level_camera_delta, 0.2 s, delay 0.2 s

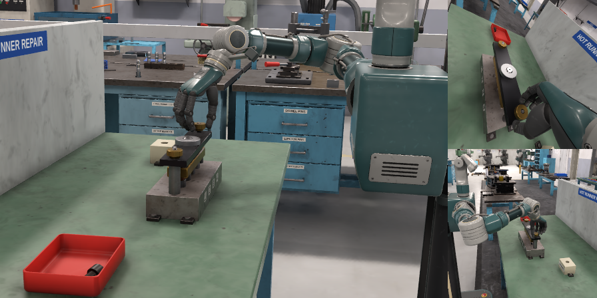R -50 305 1468, 1 100 -1, -77 0 -64, 38, tips 15 21 124, 21 73 125, 4 74 126, -12 74 122, -28 76 109. Base. Camera 450, 1 24 97, 100 -2 0

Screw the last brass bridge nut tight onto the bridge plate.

R499501502500400502500t500499500i500500500m500500500r500499500l500500500 B500500500
